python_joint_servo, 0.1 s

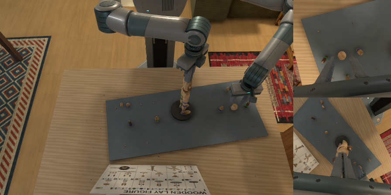R joints 109 -3 -88 66 -73 98 21, 619 121 323, 1 0 -100, -76 65 0, 5. L joints 107 53 -123 98 -83 70 46, 608 390 75, 0 0 -100, 10 -100 0, 49. Torso joints 762. Base. Camera 1128 7 1089, -48 -6 -88, -3 100 -6
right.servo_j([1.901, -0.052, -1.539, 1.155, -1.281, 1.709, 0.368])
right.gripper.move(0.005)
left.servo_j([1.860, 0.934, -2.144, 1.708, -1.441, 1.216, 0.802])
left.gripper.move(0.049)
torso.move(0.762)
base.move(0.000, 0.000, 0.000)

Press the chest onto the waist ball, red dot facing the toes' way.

right.servo_j([1.884, -0.051, -1.548, 1.160, -1.289, 1.698, 0.370])
right.gripper.move(0.000)
left.servo_j([1.858, 0.931, -2.144, 1.702, -1.439, 1.216, 0.798])
